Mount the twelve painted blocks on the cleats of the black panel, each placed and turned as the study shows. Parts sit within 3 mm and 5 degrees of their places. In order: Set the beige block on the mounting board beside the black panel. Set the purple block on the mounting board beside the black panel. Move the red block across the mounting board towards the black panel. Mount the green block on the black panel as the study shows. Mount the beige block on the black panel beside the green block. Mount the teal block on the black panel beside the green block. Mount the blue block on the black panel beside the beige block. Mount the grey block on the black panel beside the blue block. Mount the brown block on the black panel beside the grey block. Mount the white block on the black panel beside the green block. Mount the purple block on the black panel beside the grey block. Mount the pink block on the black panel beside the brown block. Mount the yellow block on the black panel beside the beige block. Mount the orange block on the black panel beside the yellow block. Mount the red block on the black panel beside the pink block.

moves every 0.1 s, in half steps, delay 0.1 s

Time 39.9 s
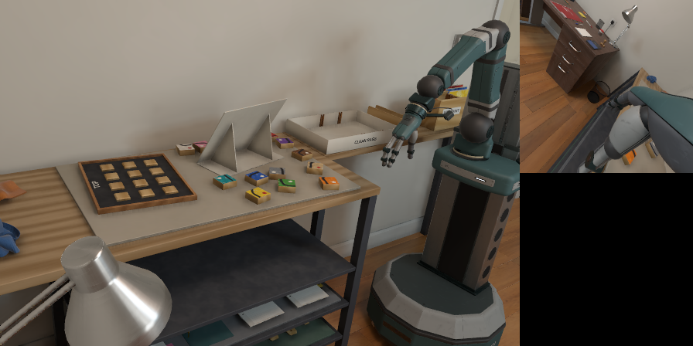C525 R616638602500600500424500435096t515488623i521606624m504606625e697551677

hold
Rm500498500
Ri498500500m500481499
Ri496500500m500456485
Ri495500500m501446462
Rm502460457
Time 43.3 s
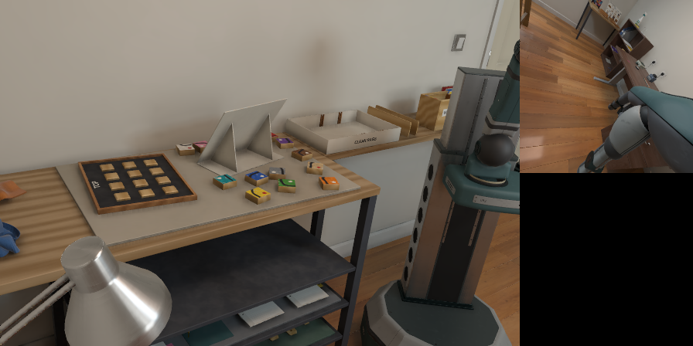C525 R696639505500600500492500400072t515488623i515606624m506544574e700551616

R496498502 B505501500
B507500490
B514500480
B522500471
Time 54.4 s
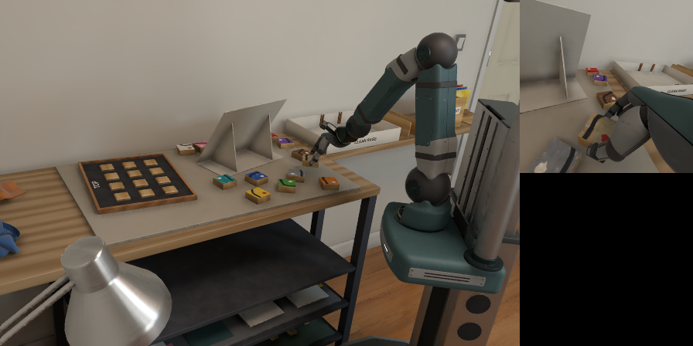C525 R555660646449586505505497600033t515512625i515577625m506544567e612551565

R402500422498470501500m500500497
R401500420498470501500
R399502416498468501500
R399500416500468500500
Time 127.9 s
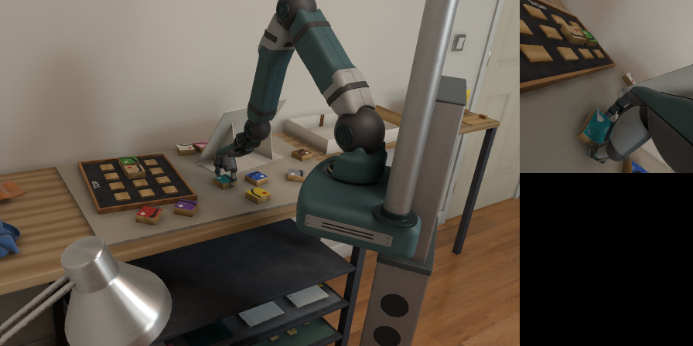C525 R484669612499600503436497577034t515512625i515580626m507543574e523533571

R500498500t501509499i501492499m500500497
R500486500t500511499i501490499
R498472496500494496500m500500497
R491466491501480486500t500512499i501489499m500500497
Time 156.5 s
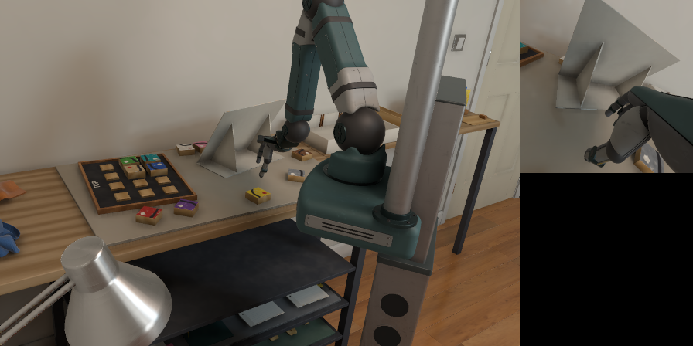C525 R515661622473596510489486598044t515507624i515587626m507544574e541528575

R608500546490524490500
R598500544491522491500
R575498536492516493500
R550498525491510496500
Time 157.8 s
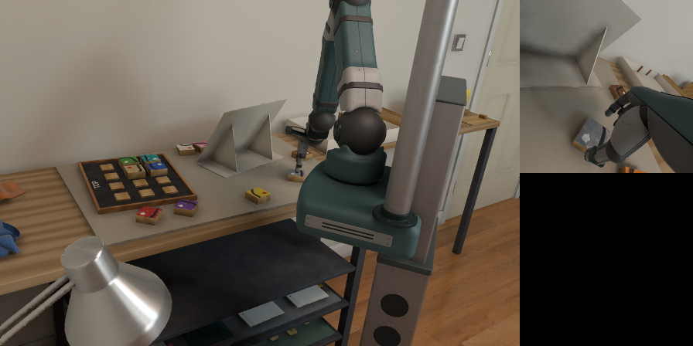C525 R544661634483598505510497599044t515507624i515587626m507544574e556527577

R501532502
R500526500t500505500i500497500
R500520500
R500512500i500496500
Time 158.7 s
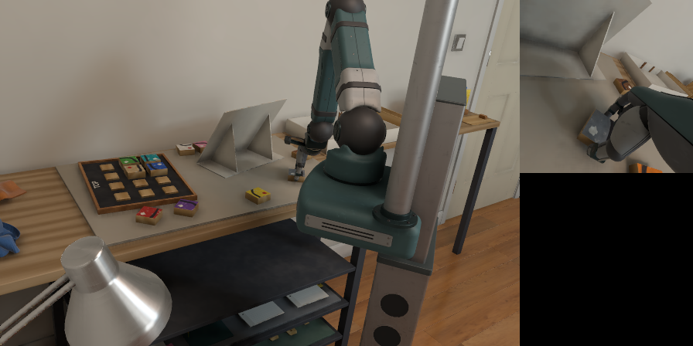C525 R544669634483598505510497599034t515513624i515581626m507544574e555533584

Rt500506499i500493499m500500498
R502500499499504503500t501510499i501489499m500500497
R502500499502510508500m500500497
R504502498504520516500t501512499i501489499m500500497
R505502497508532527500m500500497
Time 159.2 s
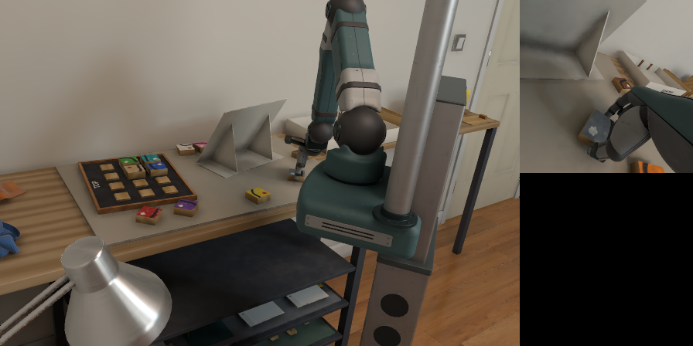C525 R544669634479598506515497599033t515514624i515579626m507544571e556533584

R505504497512540534500m500500497
R506504494515540540500m500500497
R503504494515534535500
R504504495514522525500m500500497
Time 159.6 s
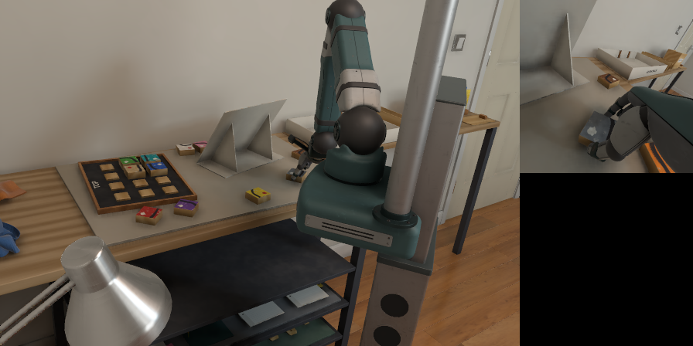C525 R544670634459588524543496590032t515514624i515579626m507544567e557537588

R501496497509512513500
R497482499504504507500
R482470496501496502500m500501498
R457468489499488498500
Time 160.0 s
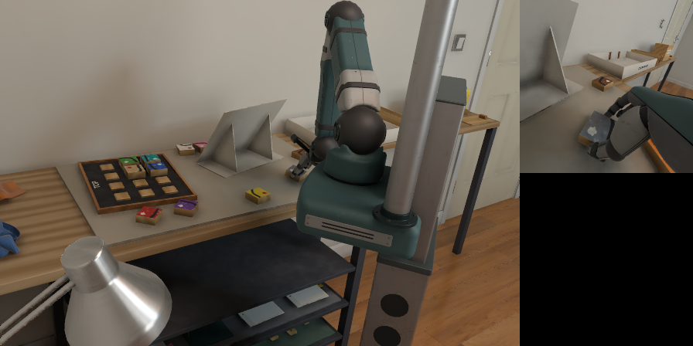C525 R544668634453583531551496586032t515514624i515579626m507544564e557539590

R430474484498478496500
R406484479497472495500
R392492475499468494500
R385494474500466496500
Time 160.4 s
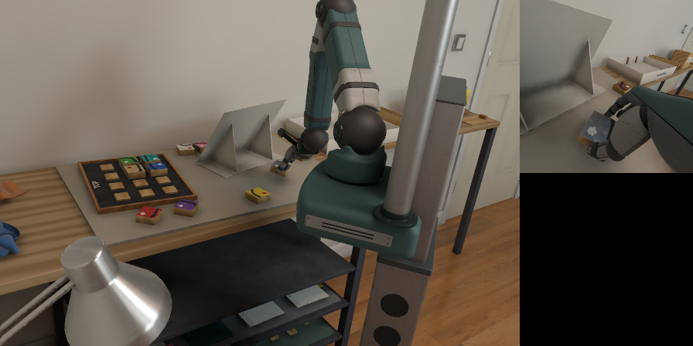C525 R528662630451584522535496594033t515514624i515579626m507545563e549534584

R383494474500466496500
R383494474499466494500
R383494474499466494500
R382494472500468496500
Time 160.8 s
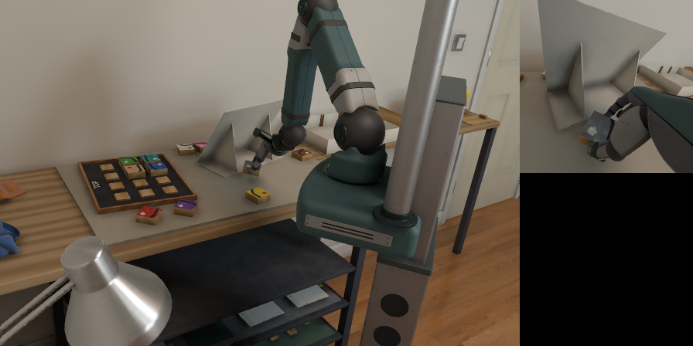C525 R504662624451587509510495599033t515514624i515579626m507545563e537532578

R382494472500468496500
R382494472500470496500
R381494470500470496500
R383494471500472496500
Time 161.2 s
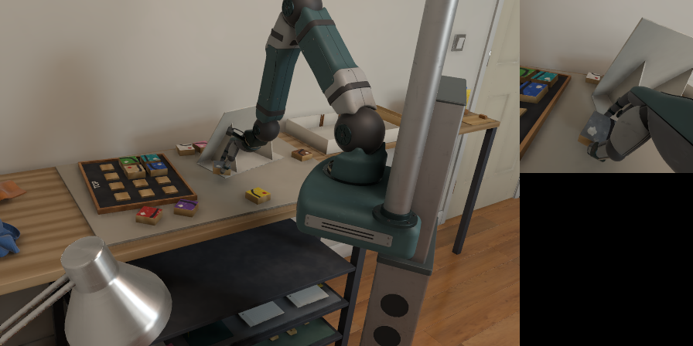C525 R479660618454589498487495599033t515514624i515579626m507545563e527532572

R383492471500474496500
R383492471503474496500
R386494472503474496500
R391498471502478495500
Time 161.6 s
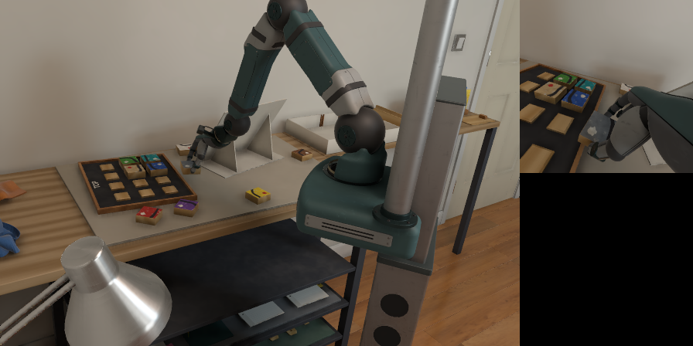C525 R455659611458590490467495594033t515514624i515579626m507545563e517534566

R411498476501482497500
R438498484502488499500
R465498490500494500500
hold
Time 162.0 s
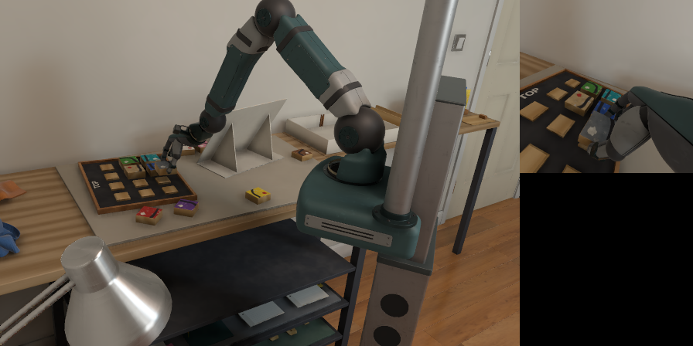C525 R438659607462591486456496590033t515514624i515579626m507545563e510538563

hold
hold
R501516502
R501532502
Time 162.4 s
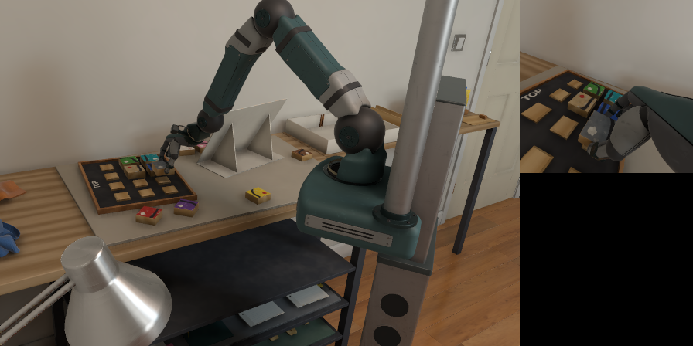C525 R437659607462591486456496590033t515514624i515579626m507545563e510538563

R500532500
R500522500
R500514500
R501512502
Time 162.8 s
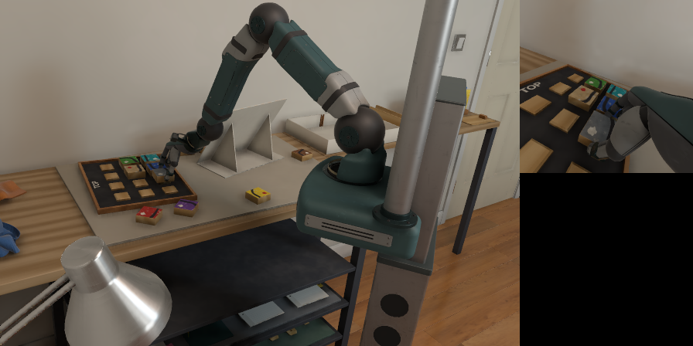C525 R438665607462591486456496590033t515514624i515579626m507545563e507542564

R501510502
R500506500
R500504500
R500504500t500508499i501492499
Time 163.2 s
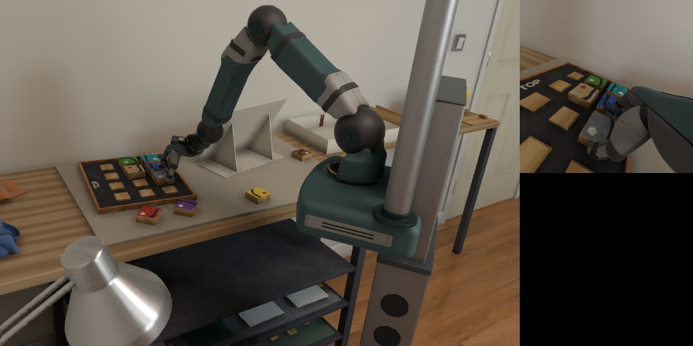C525 R437667607462591486456496590033t515514624i515579626m507545563e506544565

R501502497t500503500i500497500
Rt500499500i500501500
R501502497t500497500i500503500
Rt500497500i500503500
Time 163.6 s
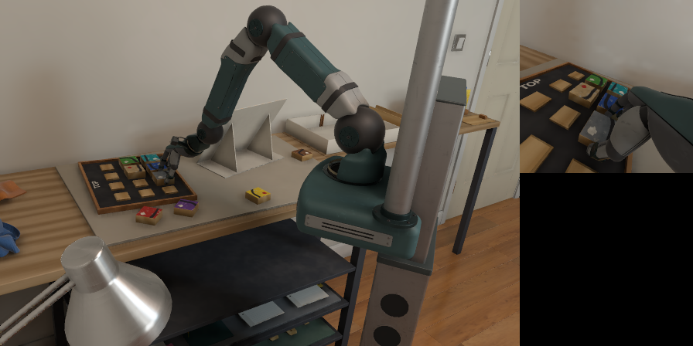C525 R438667606462591486456496590035t515513624i515581626m507545563e506544565

hold
hold
R500484500t500499500
R504470500500502500500t500495500i500504500m500499502
R522468499498504501500m500499506
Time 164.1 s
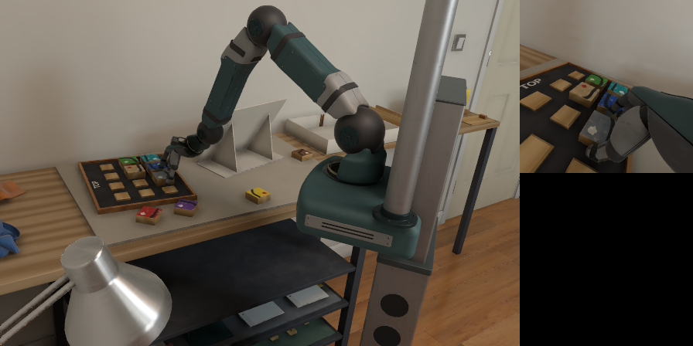C525 R438667606462591485456496590038t515511624i515583626m507545563e506543565

R545476498497508504500
R578486500497516506500t500499500m500500506
R607496500496522509500m500500506
R622502506496526509500
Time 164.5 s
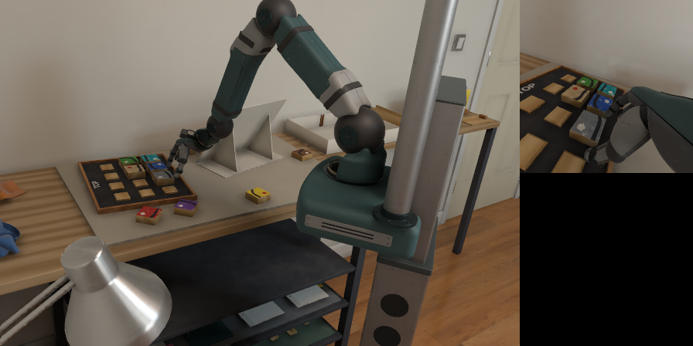C525 R447661606459590487463496593044t515506624i515587626m507544569e512537564

R623504512496530509500
R622502517496532509500
R619502521496532509500
R617502529499534510500m499500501
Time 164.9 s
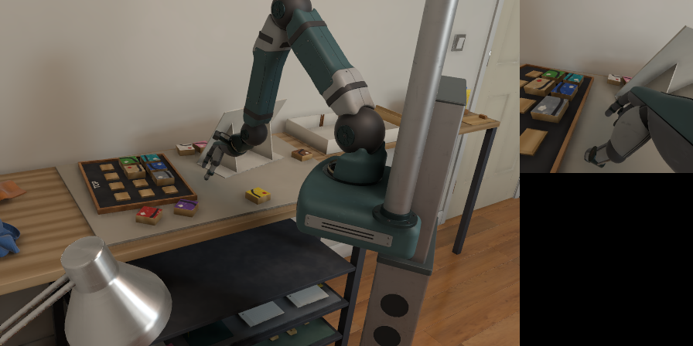C525 R473661608450586494484497599044t515506624i515587626m507544573e521533568

R612502537499536510500
R608502543499538510500
R606502547499538510500
R602502553500538512500
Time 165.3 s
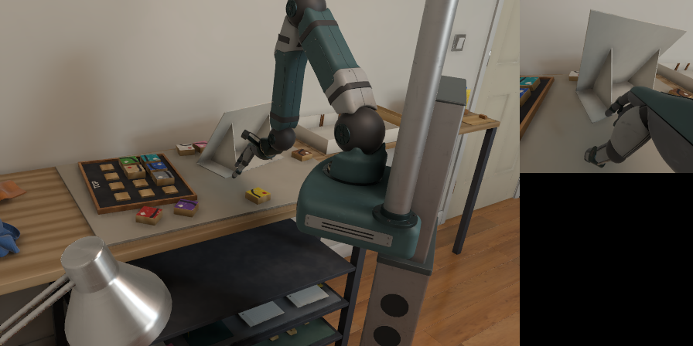C525 R493661614444582505506498600044t515506624i515587626m506544574e531533576

R598504558501538511500
R596504566501536511500
R593502572501536511500
R588502577501534511500
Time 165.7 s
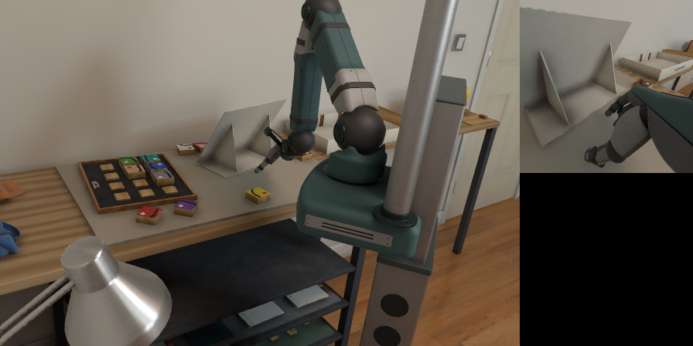C525 R516661628440577523536501593044t515506624i515587626m506544574e542535583

R584502582503532510500
R579502589503530510500
R576502593503528510500
R573502599503526510500
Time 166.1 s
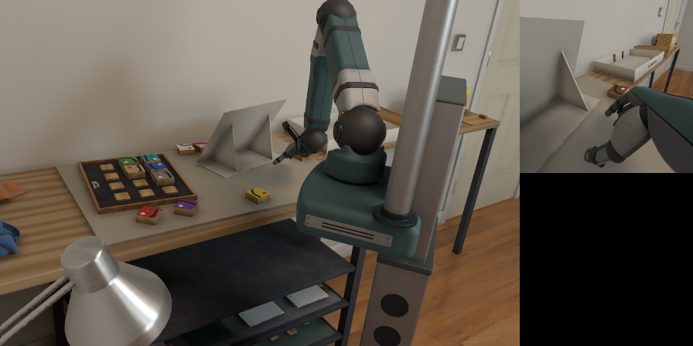C525 R533662646441571538557504582044t515506624i515587626m506544574e552538588

R569500604504524511500
R563500607506522511500
R556500602505518509500
R542500580504512507500
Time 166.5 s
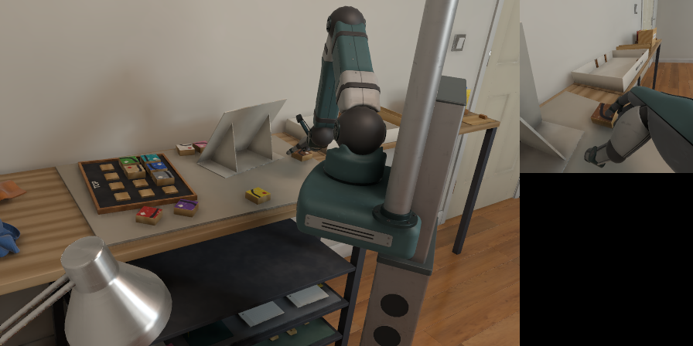C525 R547662668443565550570507571044t515506624i515587626m506544574e559544593

R527500553502508504500
R516500525501504502500
hold
R503500501
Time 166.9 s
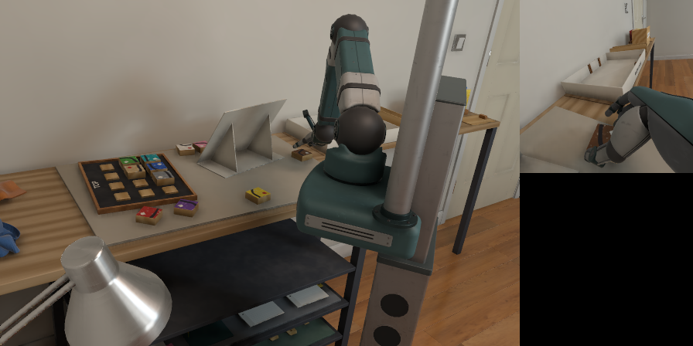C525 R553662681444562554574509566044t515506624i515587626m506544574e562548596

hold
R500502500
R499516498503500501500
R499530498
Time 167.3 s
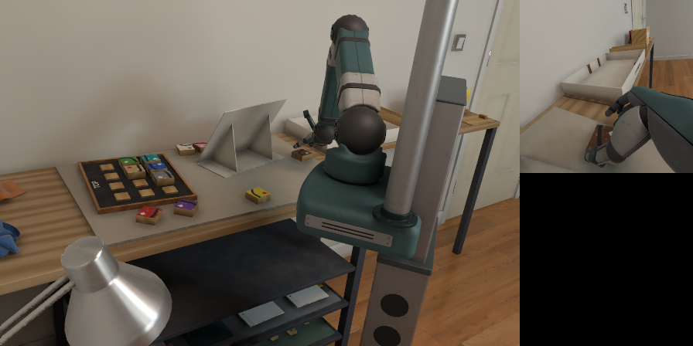C525 R553662681444562555574509566044t515506624i515587626m506544574e563548596

R499534498501500502500
R500530500t500504500i500496500
R500524500
R500518500500500500500t500504500i500496500
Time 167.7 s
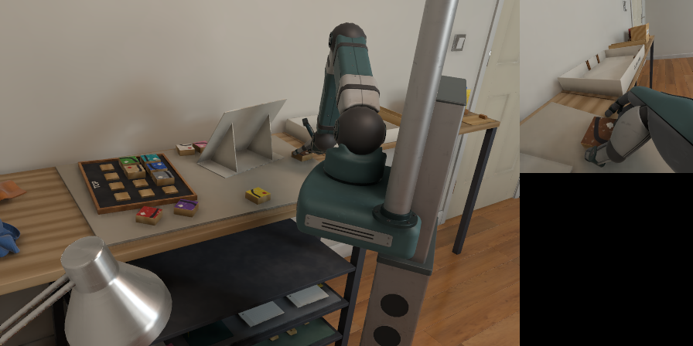C525 R553669681444561555574509566041t515508624i515585626m506544574e562554599

Rt500504500i500496500
Ri500495500
Rt500503500i500495500
Rt500499500i500500499
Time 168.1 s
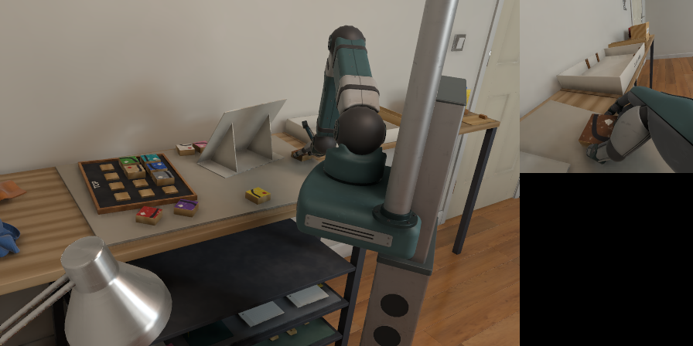C525 R553671681444561556574509566035t515512624i515580626m506544574e562556600

Rt500503500i500497500m500500499
Rt501508499i501493499m501500497
R499500498499500498500t501511499i501490499
R495498496491494491500m500500497
R490496490480484481500t501511499i501489499m500500497
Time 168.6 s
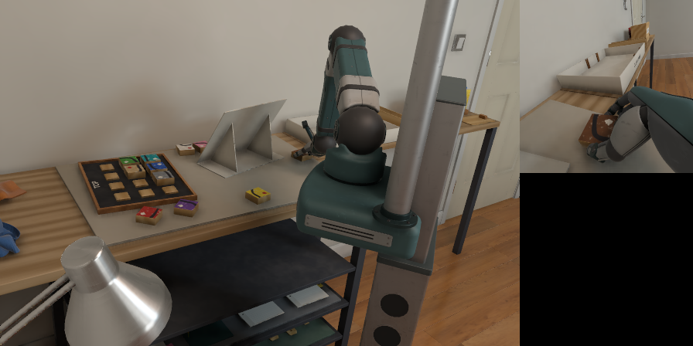C525 R553671680444562554574509567033t515513624i515579625m507544572e562556600

R482494480468470467500m500500497
R477492471461456455500m500500497
R473494467464446451500t500511499m500500497
R469496465469442453500
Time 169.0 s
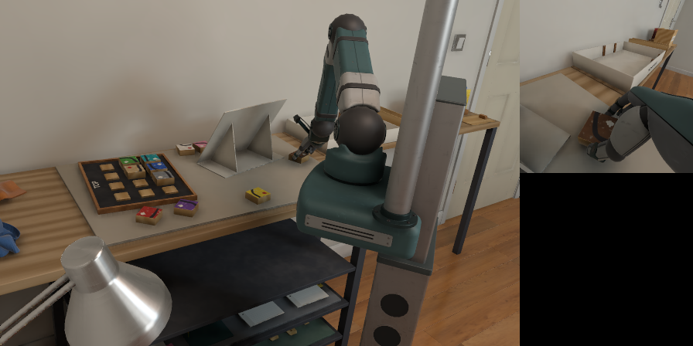C525 R549670675454586524557507582033t516513624i516579625m506544568e561548596

R468496463478438455500m500500497
R467496461484436459500
R466500459489434460500m500500497
R466500459495432462500
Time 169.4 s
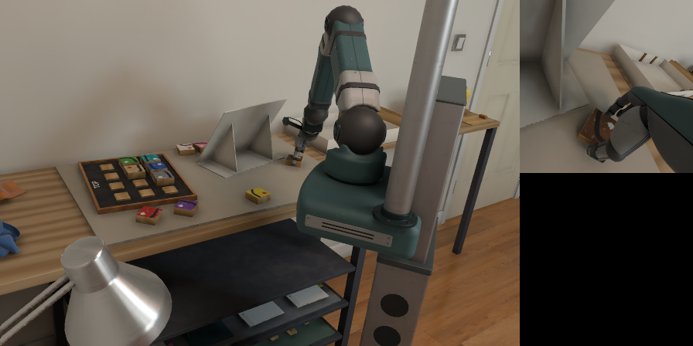C525 R544670665481598495517508598033t515513624i516579625m506544564e557543592

R467500457499430462500
R466500455505430463500
R467502452510430465500
R467502449515430464500
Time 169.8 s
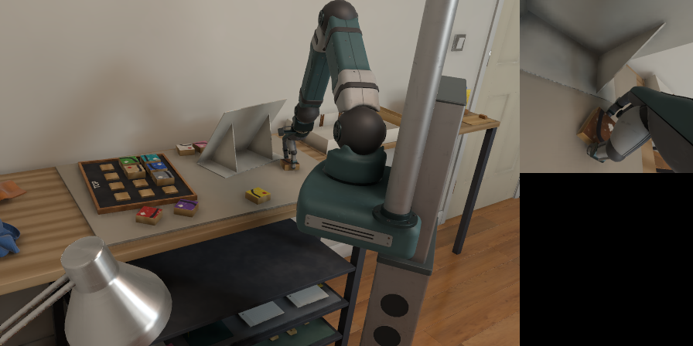C525 R539670656513599495468509594033t515513624i516579625m506544563e552539589

R469502448519430464500
R471504447525432463500
R473506447533434465500
R475506447539440467500
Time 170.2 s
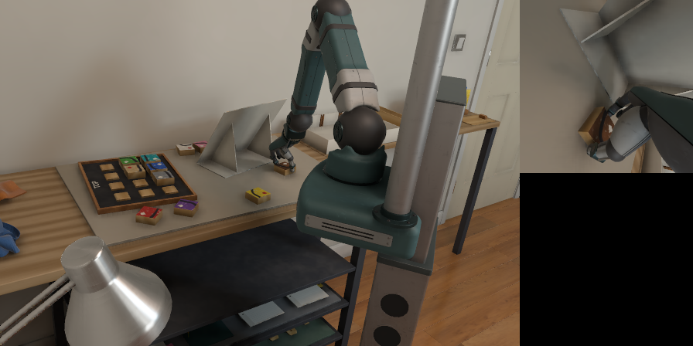C525 R533670646535590525427509568033t515513624i515579625m506544563e547536586

R481506458534456474500
R487504473525472484500t500508499i500492499m500501500
R495504487513486491500t500503500i500497500
R498502496t500499500i500501500m500499500
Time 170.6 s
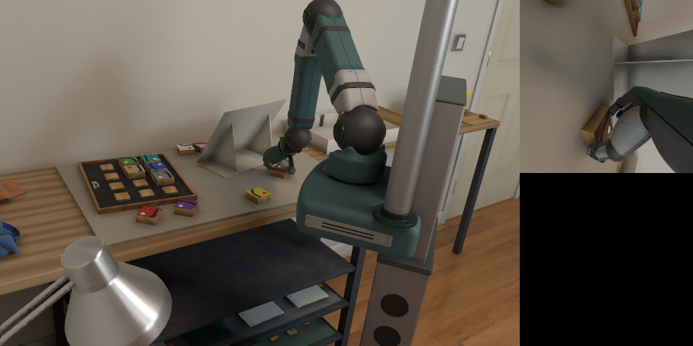C525 R530670639537575555412510546034t515513624i515579625m506545563e542538586

Rt500497500i501503500m500499500
Rt500495500i501505500
R500500500500500500500t500493500i500508500m500500505
Rt500496500i500506500m500500506
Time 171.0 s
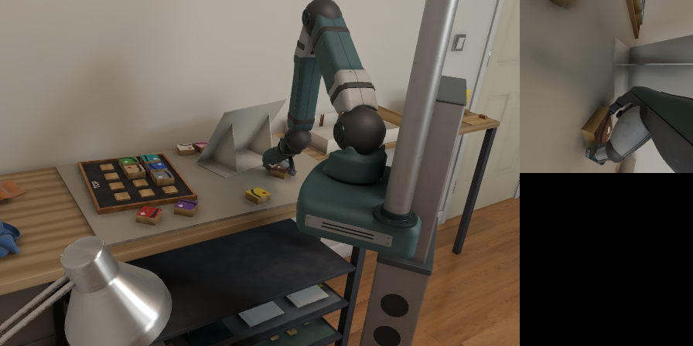C525 R530671639537575556411510545040t515509624i516583625m506544563e542539586

Ri500503500m500500506
Rm500500506
Rm500500505
hold
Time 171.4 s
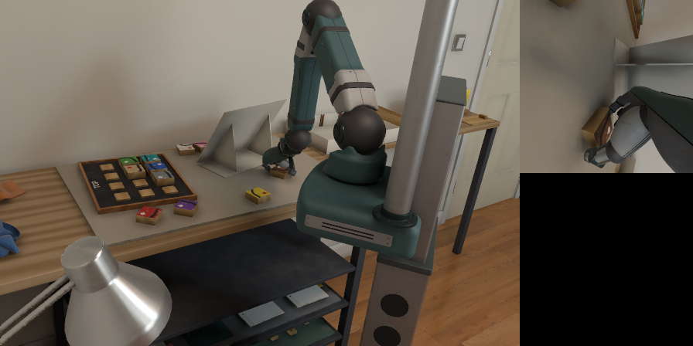C525 R530671639537575556411510545045t515506624i516588625m506543572e542539586

Rm500500502
hold
R500498500
R500484500
R500468500499502503500
R501460502497510511500
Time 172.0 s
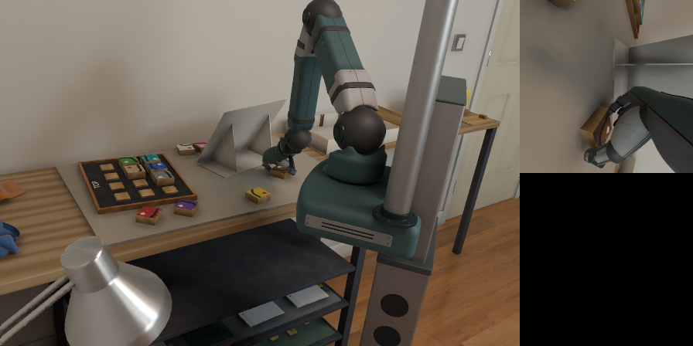C525 R530669639537575556411510545045t515506624i516588625m506543574e542538585

R502460504494522522500
R503474505490536535500
R505490504486548549500
R507496505485554556500
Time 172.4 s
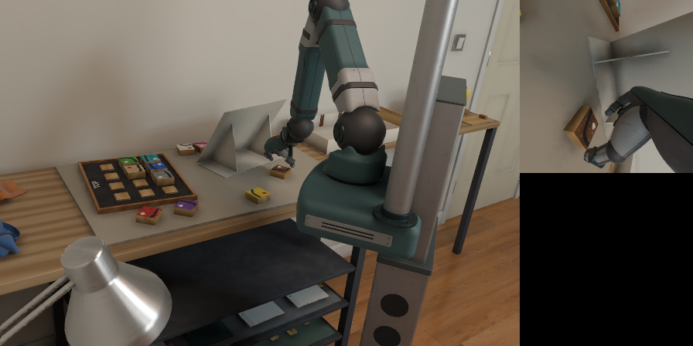C525 R530662639532582546419499559045t515506624i516588625m506543574e545531580

R507496505486556558500
R506498503486556558500
R508500502487556560500
R508500502487556560500
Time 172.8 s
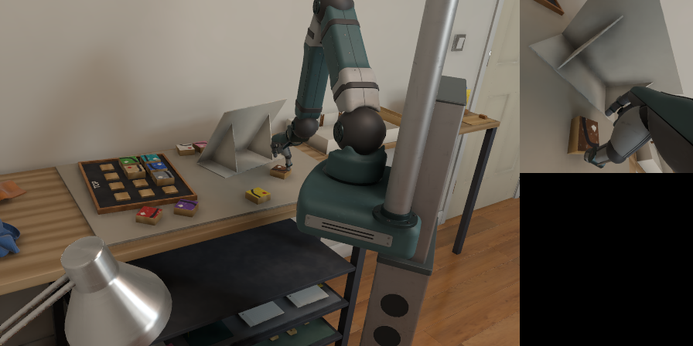C525 R530662639509596527455479587045t515506624i516588625m506543574e547531581

R510500501487556560500
R510502501490556560500
R509502500490554560500
R509502500491550558500
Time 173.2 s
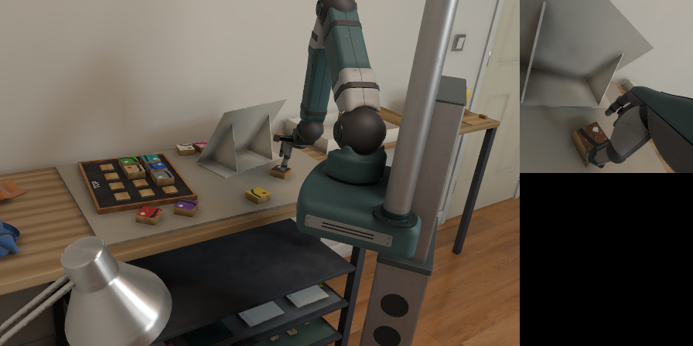C525 R531662639475594522505479598045t515506624i516588625m506543574e549533583

R509504500491546553500
R506506499494534538500
R504508500496520523500
R502514499499510510500
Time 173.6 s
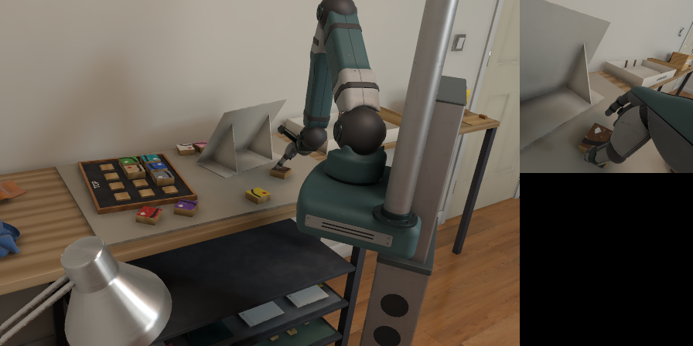C525 R531662639450582528542495591045t515506624i516588625m506543574e550535586

R500518500
R500512500500500500500
hold
hold
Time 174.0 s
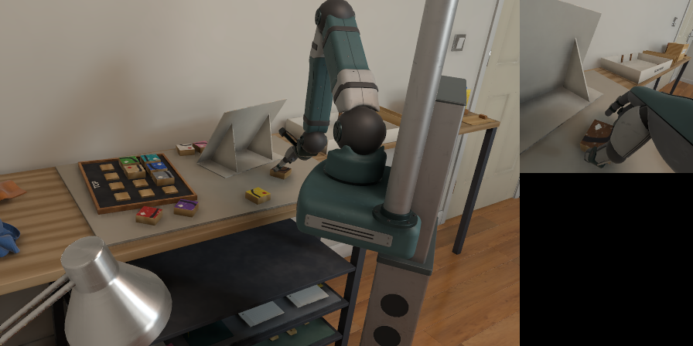C525 R531665639447580529546497589045t515506624i516588625m506543574e550538588

R501500497502504504500
R503502496504506507500
R503512496503504505500
R502520499t500505500i500495500
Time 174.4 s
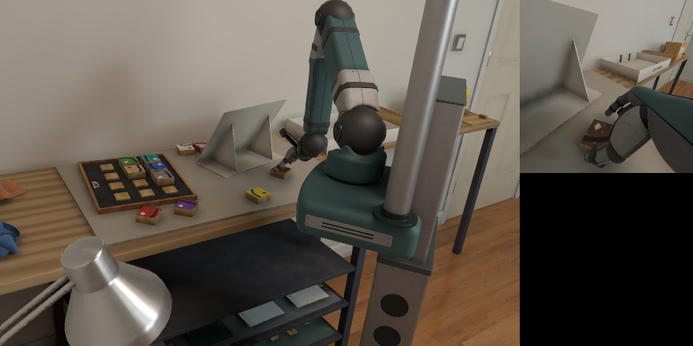C525 R531665639446578531547498588045t515506624i516588625m506543574e550539589

R500522500
R500518500i500495500
R500510500t500504500i500495500
Rt500504500i500495500
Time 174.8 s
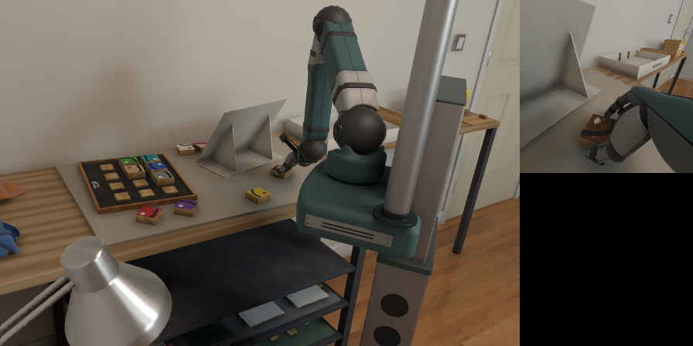C525 R531669639445577532548497588038t515510624i516583625m506543574e550544592

Ri500495500
Rt500501500i500499500
Rt500504500i500495500m500500499
Rt500509499i500491499m500500497
Rt501510499i501490499
R498498501497492490500t501512499i501489499m500500497
R496498505490482478500m500500497
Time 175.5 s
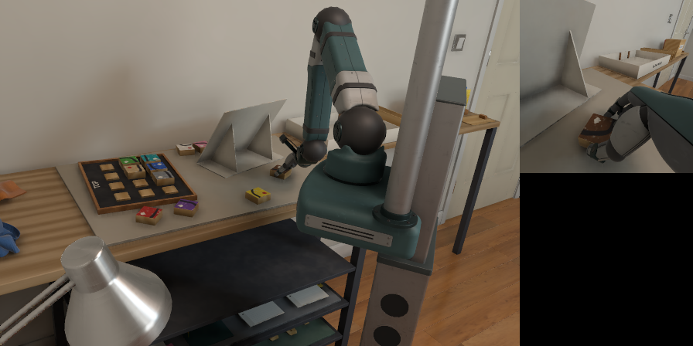C525 R532670639445577532548497588033t515513624i515578625m506544572e550544592

R494496506486470462500m500500497
R494496506486458453500i501489498m500500497
R496496505489462460500
R496496502493472474500t499511499m500500497
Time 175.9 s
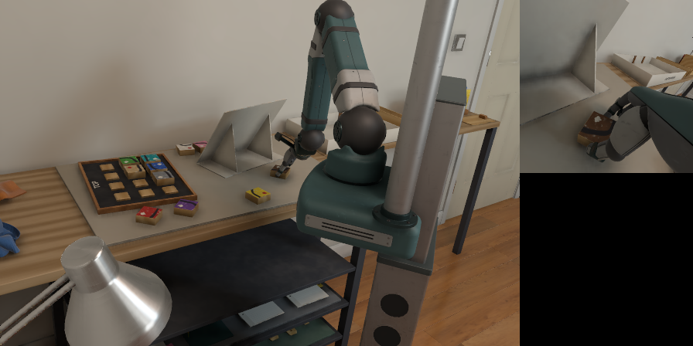C525 R531670639462591515527495596033t516513624i515578626m506544568e550538588

R496486500497486486500
R491474496500494496500m500500497
R472468483501494502500
R450470471500490504500
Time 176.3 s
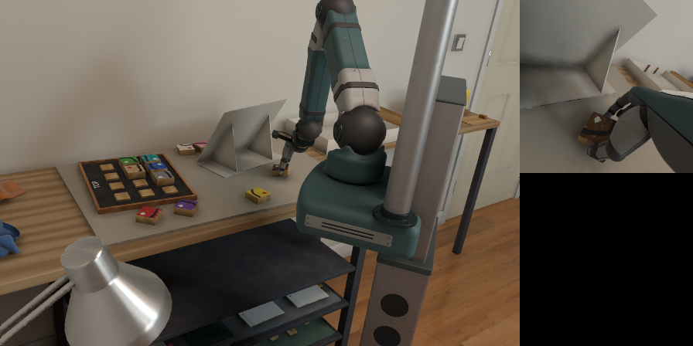C525 R530667639472596508514496599033t515513624i516578625m506544565e549534584

R425480459500484504500m500501499
R407490451501480506500
R398494444501478506500
R396494441499478507500
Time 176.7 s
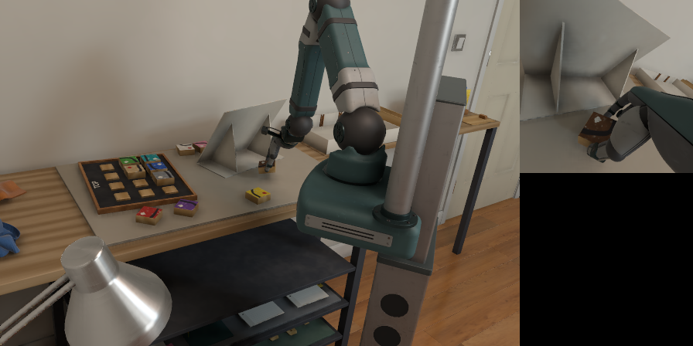C525 R516662631468595506503495600033t515513624i516578625m506544563e543530578

R395494442499478507500
R395496442499478507500
R395496442499478507500
R395494442497478506500
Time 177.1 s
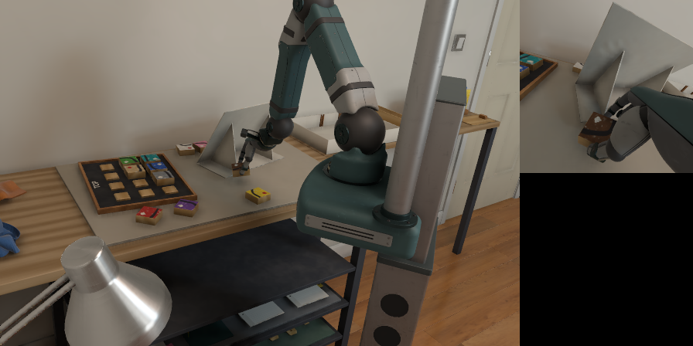C525 R497661620464593501489495599033t515513624i516578625m506545563e532529572

R395494442497478506500
R393494443498478508500
R394496440498480508500
R395496442497480506500
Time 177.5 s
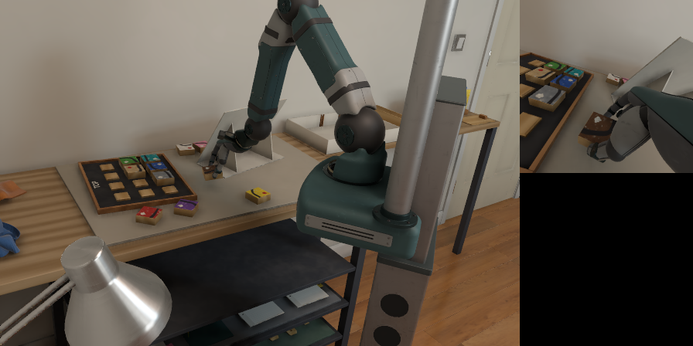C525 R472660606460591492471495596033t515513624i516578625m506545563e522530565

R400496443497482506500
R407496448497484506500
R430498461498488505500
R456498474
